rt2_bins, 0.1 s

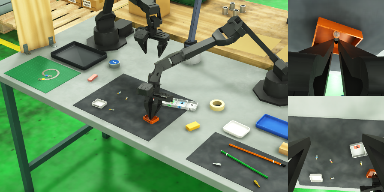R 290 -27 157, 1 -3 -100, -2 100 -4, 66. L 523 116 18, 41 5 -91, -10 99 1, 5. Camera 1812 999 1126, -69 -49 -54, -56 83 -3

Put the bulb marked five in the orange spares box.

0 128 128 128 128 128 128 0 128 128 128 129 128 128 177
